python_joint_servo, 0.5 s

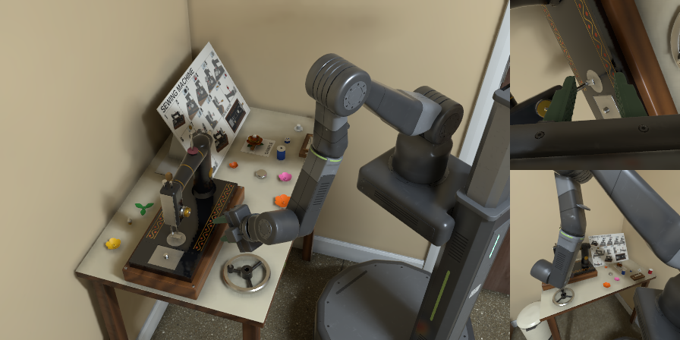R joints -88 63 95 -86 51 70, 257 541 142, 78 14 -61, -61 1 -79, 42. Torso joints 531. Base. Camera -559 1095 1231, 58 -47 -67, -63 -77 0
arm.servo_j([-1.536, 1.108, 1.662, -1.493, 0.894, 1.223])
arm.gripper.move(0.042)
torso.move(0.531)
base.move(0.000, 0.000, 0.000)

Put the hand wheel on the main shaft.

arm.servo_j([-1.537, 1.048, 1.574, -0.839, 0.689, 0.322])
